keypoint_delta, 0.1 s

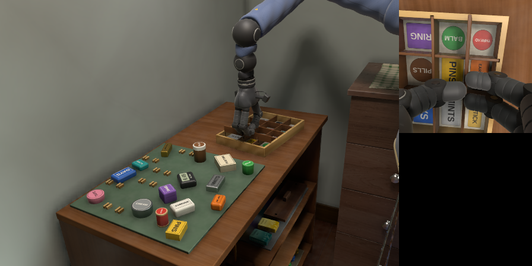R 150 539 1205, 6 100 2, -65 5 -76, 0, tips 0 -11 159, 15 9 160, -15 9 160. Camera 597, -3 40 91, 100 7 0

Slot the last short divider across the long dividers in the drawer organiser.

R501501501498499500499499500t500508495i500493496m500493496
